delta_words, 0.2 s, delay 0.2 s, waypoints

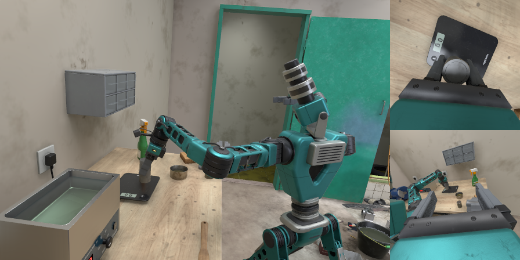R 435 142 1237, -98 7 -17, -17 6 98, 94. L -173 428 945, -38 92 -3, -7 0 100, 50. Camera 534, 2 25 97, 100 -8 0

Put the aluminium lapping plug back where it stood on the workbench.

R right 1 L right 34 up 1 near 34 ccw 9 close 10
